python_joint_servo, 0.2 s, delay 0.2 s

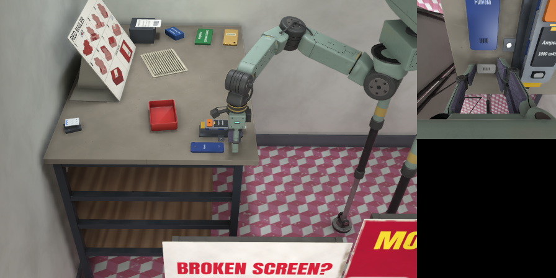R joints 40 105 -92 95 -75 87 62, 753 72 21, 0 0 -100, -14 -99 0, 44. Torso joints 569. Base. Camera 1027 1230 1034, -12 -76 -64, -99 14 1
arm.servo_j([0.705, 1.829, -1.607, 1.660, -1.316, 1.515, 1.085])
arm.gripper.move(0.044)
torso.move(0.569)
base.move(0.000, 0.000, 0.000)

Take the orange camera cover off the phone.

arm.servo_j([0.715, 1.880, -1.554, 1.562, -1.261, 1.590, 0.995])
